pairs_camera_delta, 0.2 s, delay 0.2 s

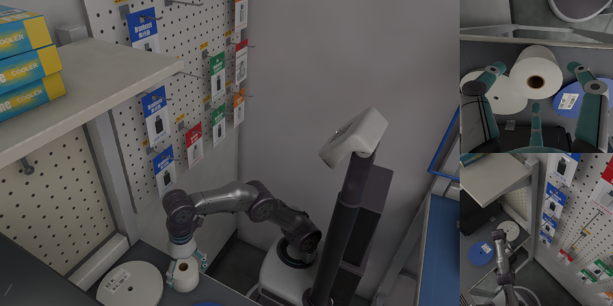R -128 311 874, -4 81 59, 54 51 -67, 96, tips 0 -54 124, 47 27 124, -48 28 124. Camera 839, 0 -80 -60

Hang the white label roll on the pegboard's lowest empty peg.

position x=+0 y=+26 z=+20 rotation rx=+1.3 ry=+1.4 rz=-1.9 grip=-22 thumb thumb_x=+0 thumb_y=+10 thumb_z=+0 index index_x=-12 index_y=-7 index_z=-1 middle middle_x=+11 middle_y=-7 middle_z=-1
